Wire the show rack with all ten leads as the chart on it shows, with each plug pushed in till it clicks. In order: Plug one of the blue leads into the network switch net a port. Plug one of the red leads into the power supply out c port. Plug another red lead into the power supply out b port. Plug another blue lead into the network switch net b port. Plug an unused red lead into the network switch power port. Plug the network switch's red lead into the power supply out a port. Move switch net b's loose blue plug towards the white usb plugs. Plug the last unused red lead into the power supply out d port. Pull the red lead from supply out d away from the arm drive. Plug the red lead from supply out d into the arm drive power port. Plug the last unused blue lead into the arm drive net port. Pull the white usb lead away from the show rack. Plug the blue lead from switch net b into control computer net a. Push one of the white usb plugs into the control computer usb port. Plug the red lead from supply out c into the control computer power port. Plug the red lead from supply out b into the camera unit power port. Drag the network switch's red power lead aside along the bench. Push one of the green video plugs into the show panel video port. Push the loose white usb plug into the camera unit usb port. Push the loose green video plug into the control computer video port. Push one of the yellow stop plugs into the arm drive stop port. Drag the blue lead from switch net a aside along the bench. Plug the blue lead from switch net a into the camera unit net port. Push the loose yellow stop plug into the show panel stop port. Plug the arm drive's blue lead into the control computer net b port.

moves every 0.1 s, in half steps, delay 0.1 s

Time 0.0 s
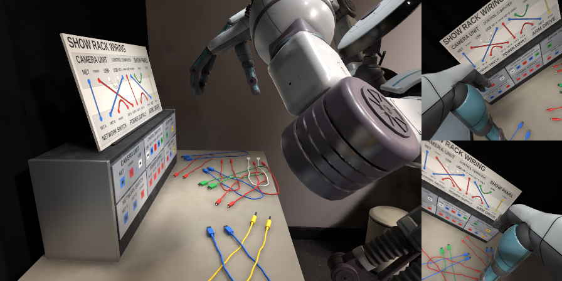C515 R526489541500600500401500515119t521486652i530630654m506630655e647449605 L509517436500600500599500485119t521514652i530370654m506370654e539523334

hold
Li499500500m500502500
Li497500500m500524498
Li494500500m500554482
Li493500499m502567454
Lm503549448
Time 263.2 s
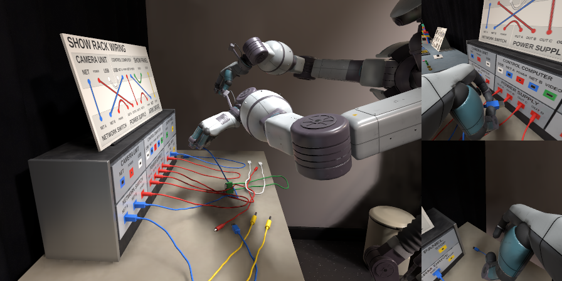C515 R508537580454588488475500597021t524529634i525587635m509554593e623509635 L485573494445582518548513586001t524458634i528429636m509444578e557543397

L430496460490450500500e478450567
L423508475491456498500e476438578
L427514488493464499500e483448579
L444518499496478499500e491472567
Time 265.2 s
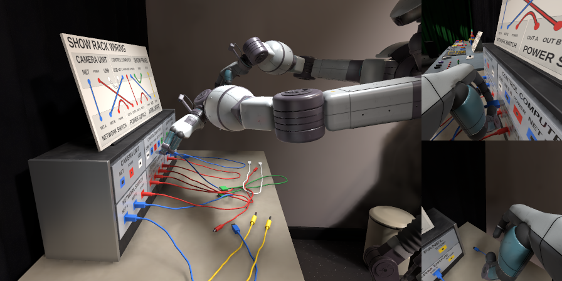C515 R508537580454588488475500597021t524529634i525587635m509554593e623509635 L460576485446583492510516598002t526459634i528429636m509444578e552531421

L493492492511500493500
L494492495509500495500
L492496497507500498500
L491498498
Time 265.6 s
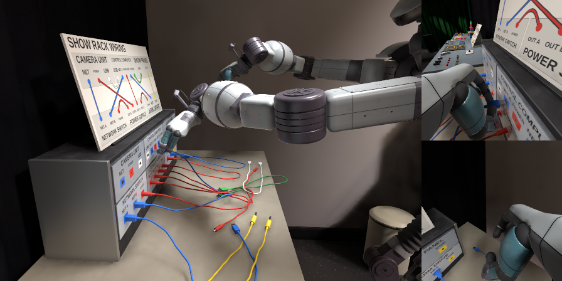C515 R508537580454588488475500597021t524529634i525587635m509554593e623509635 L458575484449586498510508599002t526459634i528429636m509444578e552531419

L492500501
L493500502
L496500502
L497500500
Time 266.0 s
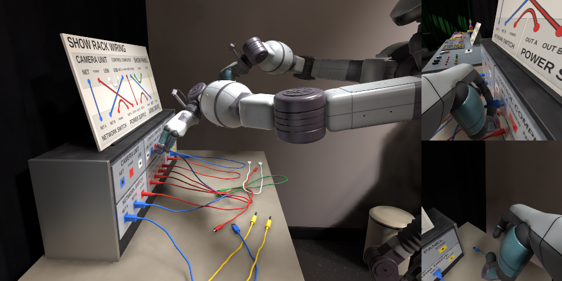C515 R507537580454588488475500597021t524529634i525587635m509554593e623509635 L457575484449586499510508599002t526459634i528429636m509444578e551531419

L494500501500498500500
L492500501t502484492i502515492m500500501
L490500503500498500500t502481491i503517490
L488500503500498500500t503478489i504519488
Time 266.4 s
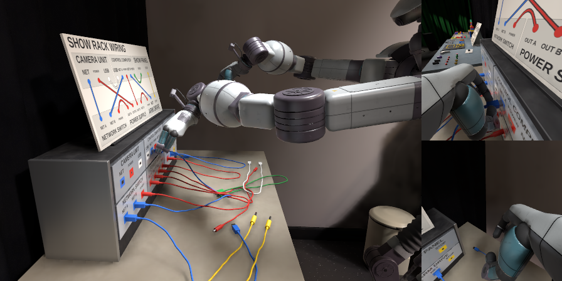C515 R508537580454588488475500597021t524529634i525587635m509554593e623509635 L456575484449586498509508599002t525459634i527429636m509444578e551531420

L488502503t504476487i505521486
L487502500t504474485i505524484
L484502500t505473484i506525483e498490509
L483502502i506525483
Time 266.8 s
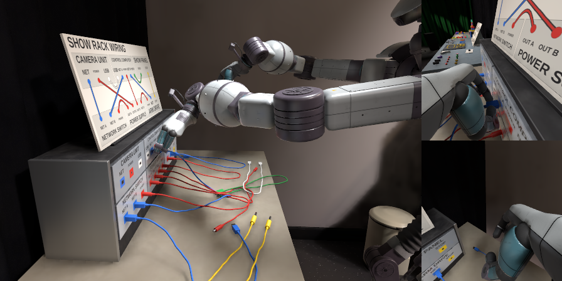C515 R508536580454588488475500597021t524529634i525587635m509554593e623509635 L455575484449586498508507599001t524458634i527429636m509444579e551530422

L480502502
L482502501
L482502501t504473484
L479502501
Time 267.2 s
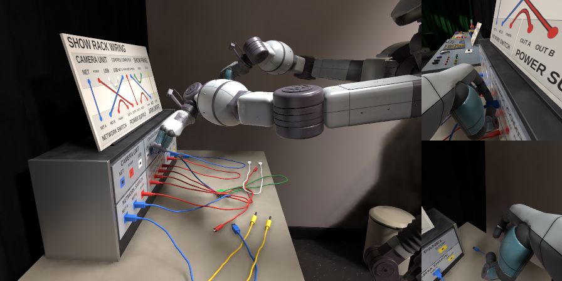C515 R508536580454588488475500597021t524529634i525587635m509554593e623509635 L453575485449586498508507599001t524458634i527429636m509444579e551529423

L497504500
L500504500
hold
hold
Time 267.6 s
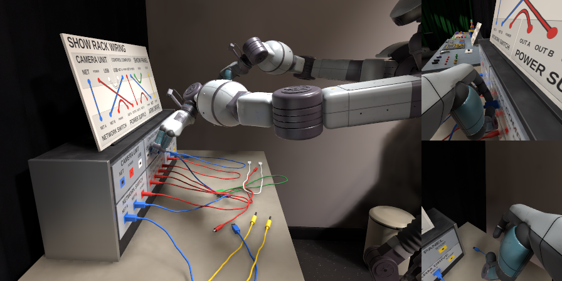C515 R507537580454588488475500597021t524529634i525587635m509554593e623509635 L453575485449586498508507599001t523458634i527429636m509444579e551530423

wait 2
Lt504479489i505520487
L498502499t501493497i501508497
Lt500501500i500500501
Li500499500
Lt500501500
L497504500t500501500i500499499
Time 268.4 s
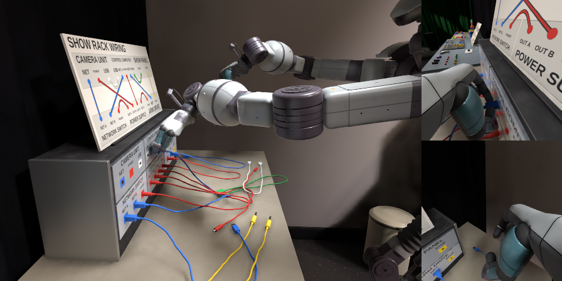C515 R508537580454588488475500597021t524529634i525587635m509554593e623509635 L453575485449586498508507599003t522460634i527428637m509444579e551530423

Lt501503500i500497500
Lt501505500i499492499m500501504
Lt501505499i499493499m500500507
Lt501501500i499497499m500500507
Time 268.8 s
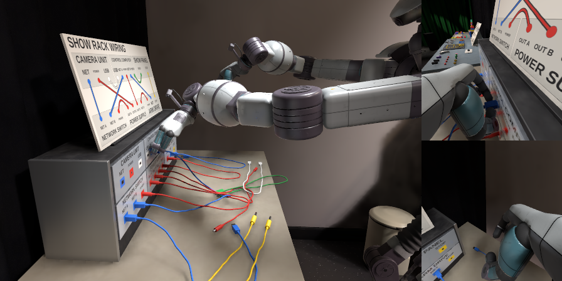C515 R507537580454588488475500597021t524529634i525587635m509554593e623509635 L453575485449586498508507599010t523464634i526422636m509445581e551530423

Lt501500500i500499500m500500508
L503498500t501499500m500500507
L508496499m500501506
L517492498
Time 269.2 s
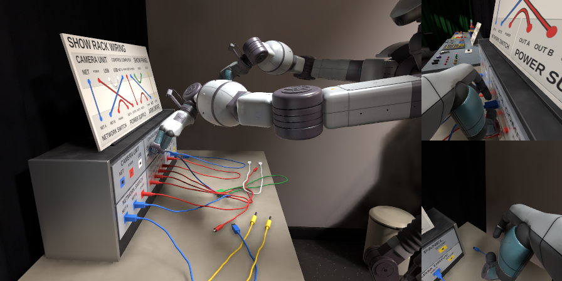C515 R508537580454588488475500597021t524529634i525587635m509554593e623509635 L453575485449586498508508599011t524464633i526420636m509445589e551530423

L530486498500504500500t500501500i500498500
L557476499501522498500t500505500i499495499e503492428
L583472505502540497500t500509501i499492499e508490394
L598482521502558497500t500511502i499490500e514494386
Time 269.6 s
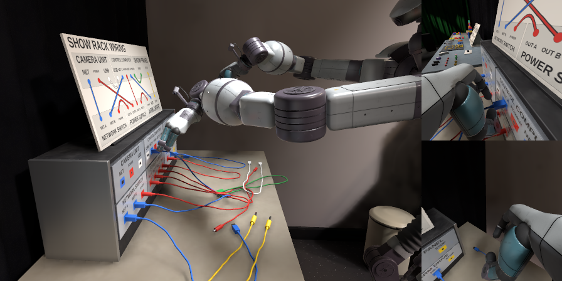C515 R507537581454588488475500597021t524529634i525587635m509554593e623509635 L460572485449586501515507599013t524465633i526418635m509446593e552529415

L600504544501572496500t499511505i498489505e519500395
L590520566502578494500t498511510i497489511e519506418
L579534581503580492500t497510514i497491514e518512438
L571542587502580494500t498507513i498495513e517516450
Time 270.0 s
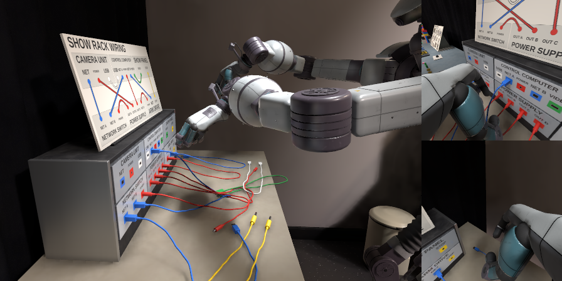C515 R508537580454588488475500597021t524529634i525587635m509554593e623509635 L483572497460587528565505575036t523481641i523402643m509446593e556530391

L568540587502580494500t501505509e514514460
L570540586502580494500t501502504i500497504e512514469
L568538587502580494500t502501502e509512479
L569538590502578494500t501501501e504510495
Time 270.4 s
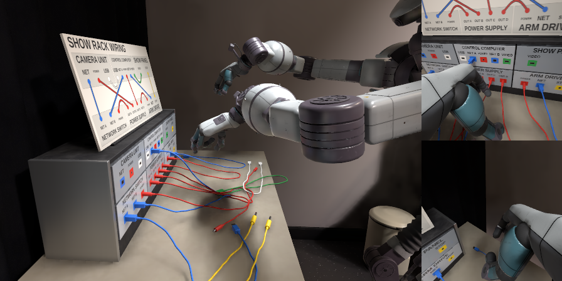C515 R507537580454588488475500597021t524529634i525587635m509554593e623509635 L499581516486589544596502527045t523487653i521397654m509446593e558532386

L570540592502570494500e497512513
L570538592502546497500t498501500e491518537
L575542592503522500500e490530558
L576542594503508500500e490538574
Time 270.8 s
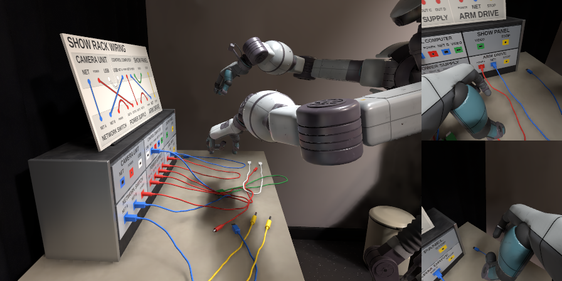C515 R507537580454588488475500597021t524529634i525587635m509554593e623509635 L514589533506589545599499487047t523488653i521396654m509446593e557534390

L576540591e492542581
L576540588e495542583
L573538586e498540583
L561534574e502534575
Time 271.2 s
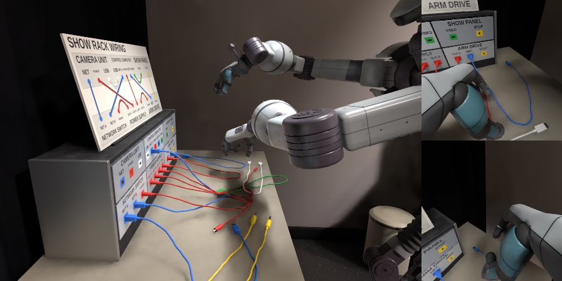C515 R508537580454588488475500597021t524529634i525587635m509554593e623509635 L530597552508588546599499484047t521488653i521396654m509446593e555542407

L548526559e504526559
L533516539e503516541
L521510522
L508504509
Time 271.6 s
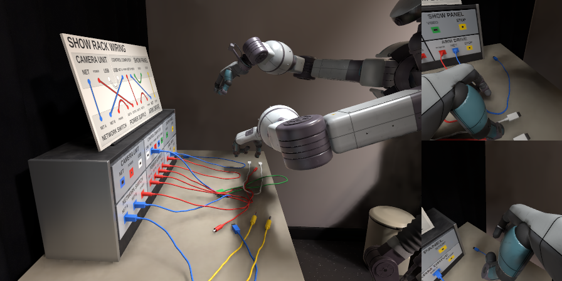C515 R508537580454588488475500597021t524529634i525587635m509554593e623509635 L541603565508588546599499484047t521488653i521396654m509446593e555548420

hold
hold
hold
L499502507
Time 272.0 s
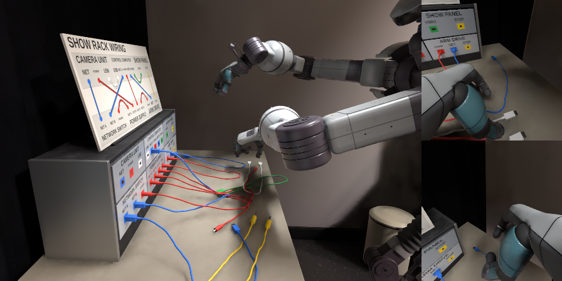C515 R507537580454588488475500597021t524529634i525587635m509554593e623509635 L542603567508588546599500484047t521488653i521396654m509446593e555548422

L499504514499500504500
L494506526497498508500
L493508538494496511500
L492510545492494514500e502494562
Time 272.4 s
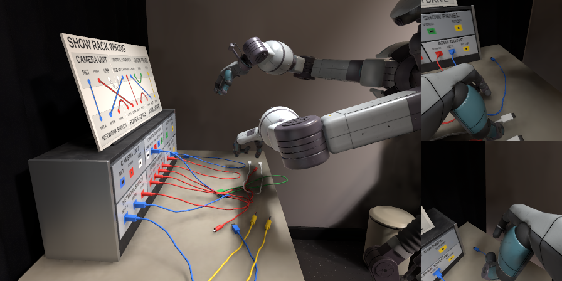C515 R508537580454588488475500597021t524529634i525587635m509554593e623509635 L541604571504589545599503485047t521488653i521396654m509446593e556549425

L491510547490494515500e502490571
L491508547492496514500e505494565
L491512544494496513500e508502557
L491518537498498512500
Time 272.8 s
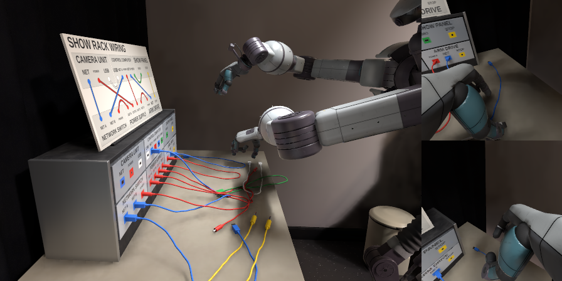C515 R508537580454588488475500597021t524529634i525587635m509554593e623509635 L538607581493592539598513488047t521488653i521396654m509446593e557548442

L495524529501500508500e517534526
L505528509e521554506
L519526489e514546488
L527516476502498501500e505526478
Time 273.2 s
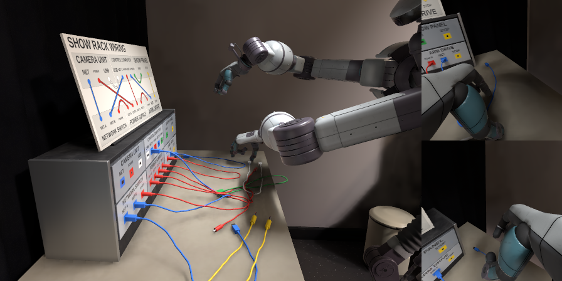C515 R507537580454588488475500597021t524529634i525587635m509554593e623509635 L539612585490592539598516488047t521488653i521396654m509446593e560554445

L532506469
L535506466
L535506469t497503500
L537506489e502506494
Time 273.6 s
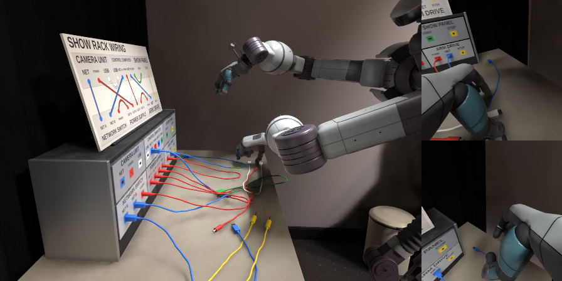C515 R508537580454588488475500597021t524529634i525587635m509554593e623509635 L545612578489591540598517489045t523486653i521396654m509446593e560558440

L536508506498500496500t497504500e504502511
L518514509495502481500t497505500e503502510
L495520503495502468500t497506500e500502497
L474516494496500476500t497507500e497498488
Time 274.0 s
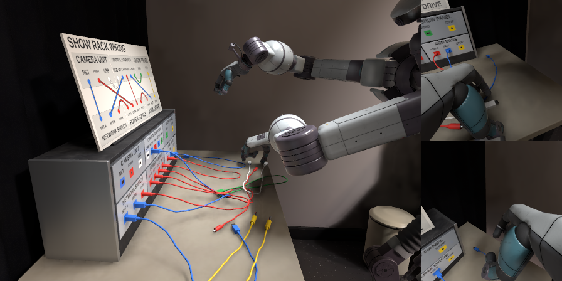C515 R508537580454588488475500597021t524529634i525587635m509554593e623509635 L551613578498592538599507488044t522485653i521396654m509446593e561559440

L462510487499500492500e497496485
L464508487t497504499e495496483
L475508490
L485508496t499499500i499495501
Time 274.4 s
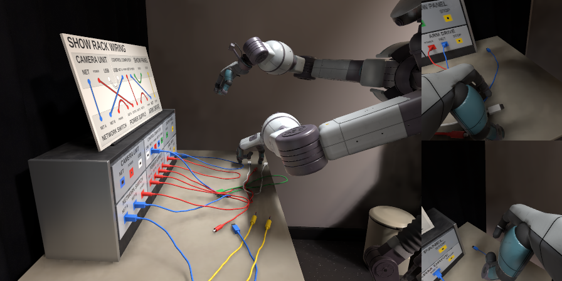C515 R508537580454588488475500597021t524529634i525587635m509554593e623509635 L545614577504593537599500488050t520493653i522399654m509446593e560558438

Lt499497500i498494500
Lt500496500i498494500
L497508498t501496500i498494500
Lt501496500i498494500
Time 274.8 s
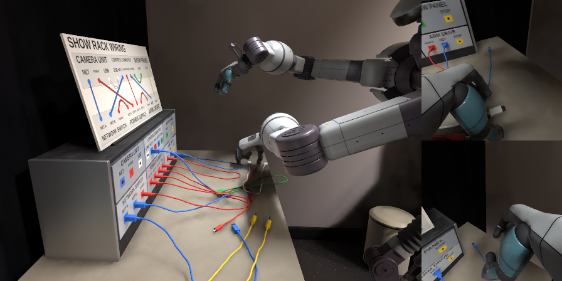C515 R508537580454588488475500597021t524529634i525587635m509554593e623509635 L544614577504593538599501488049t520492653i522397655m509446593e560558437

Lt501496500i499498497
Lt502494494i501504491
L498508499t503490486i502508486
L499508502t502488482i503510484
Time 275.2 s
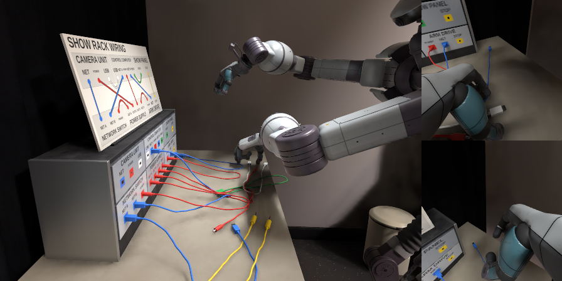C515 R508537580454588488475500597021t524529634i525587635m509554593e623509635 L544615576504593537599500488042t522486650i522400649m509446593e560558437

L502506501t501492486i502509489
L503508500t501492493i502509495
L504510501t500493498i501509499
L502514501498500499500t500493499i501505499
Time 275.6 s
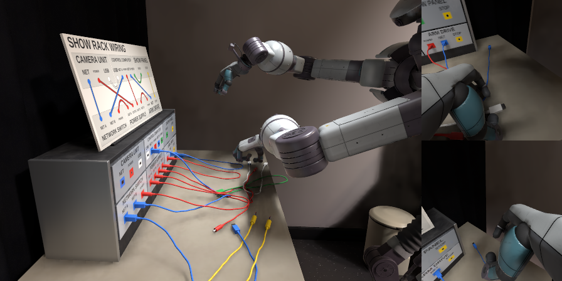C515 R508537580454588488475500597021t524529634i525587635m509554593e623509635 L544617576504593537599500488022t524472634i525414636m509446593e560559437

L502516501t500502500
L502516501t501495498i502509497m500500497
L502516501t501500500i500501501m500500501
L500514500t500497500m500500501
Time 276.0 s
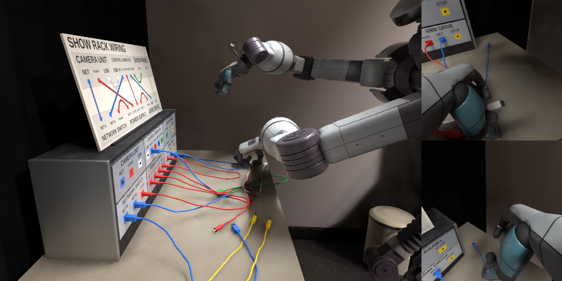C515 R508537580454588488475500597021t524529634i525587635m509554593e623509635 L544620577505593537599499488014t525468632i527421634m509446591e561561438

L500512500t500498500i500502500m500500501e501500498
L500514500t499498500i499497501m500499500
L498516499t499500501i500500501
Lt499497501i500503501
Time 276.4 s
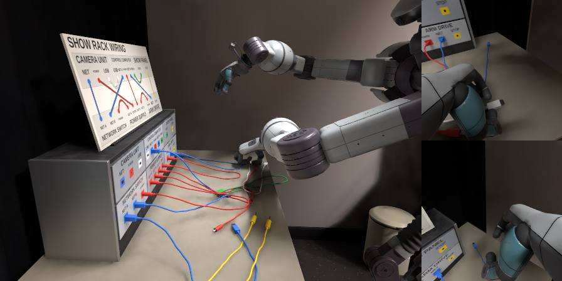C515 R508537580454588488475500597021t524529634i525587635m509554593e623509635 L545620577505593537599499488013t525466632i526420634m509446592e561561438

Lt499497502
Lt499496501i500504501
Li500504501
Lt498496501i500504501
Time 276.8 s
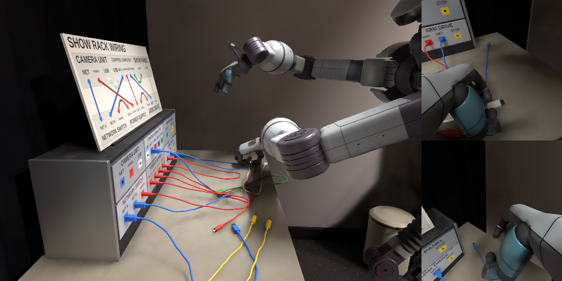C515 R508537580454588488475500597021t524529634i525587635m509554593e623509635 L545620576505593537599499488010t526464632i527423635m509445593e561561438

Li500504501
Lt498497501i500504501
Lt499497501i501504501
Lt499497501i500502501
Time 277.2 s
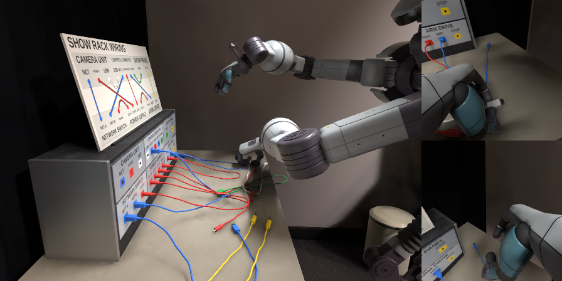C515 R508537580454588488475500597021t524529634i525587635m509554593e623509635 L545620576505593537599500488005t525461633i527427635m509445593e561561438

Lt499494498i501506497m500500499
Lt500486494i502514492m500501496
Lt501480491i504519489
Lm500500496
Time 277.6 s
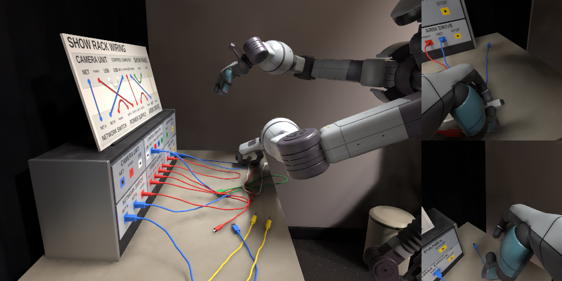C515 R508537580454588488475500597021t524529634i525587635m509554593e623509635 L544620577505593537599500488002t525460632i527428635m509446590e561561438

Lm500500496
Li504519489m500500496
Lm500500496
hold
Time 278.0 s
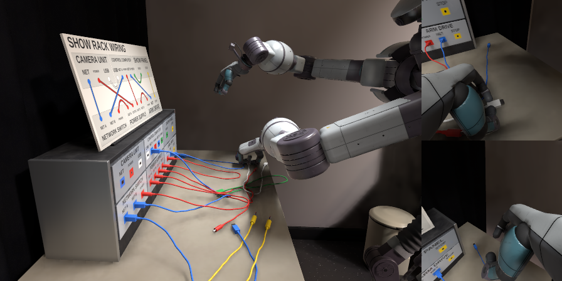C515 R508537580454588488475500597021t524529634i525587635m509554593e623509635 L544620576505593537599500488002t525459632i527428635m509446585e561561438

L500512500m500500496
L499506502
L499492502m500500496
L498472499e492484497
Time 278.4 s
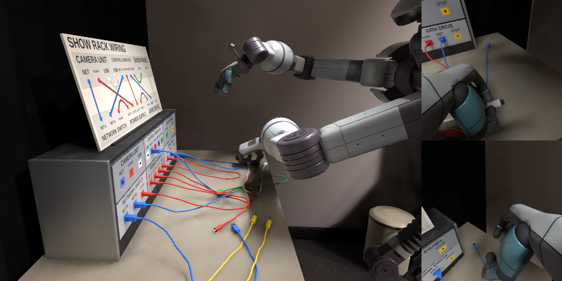C515 R508537580454588488475500597021t524529634i525587635m509554593e623509635 L544620576505593536599500488002t525459633i527428635m509446581e561561438

L491438485i504519489m500499498e484464482
L480414467t501485494i503516492m500499498e479452465
L462416439t501489496i502512494e477452439
L447434415t502488495i503513493m500499499e482458414
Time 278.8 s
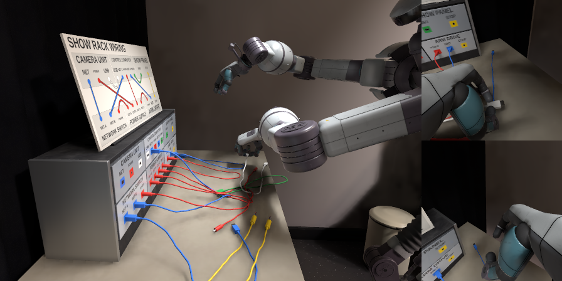C515 R508537580454588488475500597021t524529634i525587635m509554593e623509635 L541606572505593537599500488002t524459633i527428636m509445578e558554434

L436450401t502486493i503515491e488464399
L434458397501500498500t502484492i503517490e494464395
L435464395i503516490e499468395
L435464395500498500500t501488494i501513492e506470400
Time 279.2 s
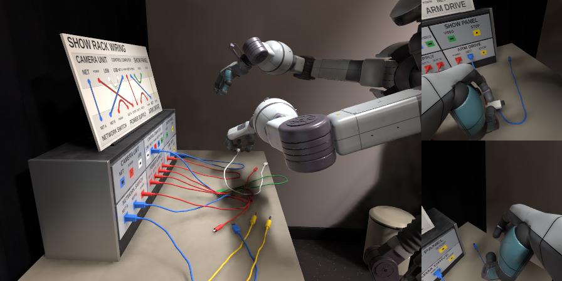C515 R507537580454588488475500597021t524529634i525587635m509554593e623509635 L528595551505593537599500488001t524459633i532430636m509444578e555546414

L435464395498484499500t503486493i495513491e509474415
L437466396500468497500t504489495i494510493e509478433
L438466397498450499500t504490496i499510494e507482452
L438464397498438499500t505487494i501512493m500500501e504484472
